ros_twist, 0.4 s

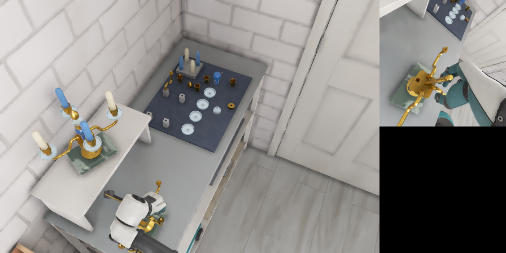R 604 -261 159, -2 19 -98, 7 -98 -19, 22, tips 15 28 124, 24 65 125, 6 65 126, -10 41 64, -22 40 58. Base. Camera 258 13 1272, 31 -49 -82, -85 -52 -1

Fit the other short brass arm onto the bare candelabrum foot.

twist: {linear: {x: -0.046, y: -0.146, z: -0.004}, angular: {x: 0.15, y: 0.00, z: 0.51}}
gripper: {position: 0.022}
thumb: {thumb_x: 0.000, thumb_y: 0.000, thumb_z: 0.000}
index: {index_x: 0.000, index_y: 0.000, index_z: 0.000}
middle: {middle_x: 0.000, middle_y: 0.000, middle_z: 0.000}
ring: {ring_x: 0.000, ring_y: -0.003, ring_z: 0.002}
little: {little_x: 0.002, little_y: -0.001, little_z: 0.003}
cmd_vel: {linear: {x: 0.000, y: 0.000}, angular: {z: 0.000}}
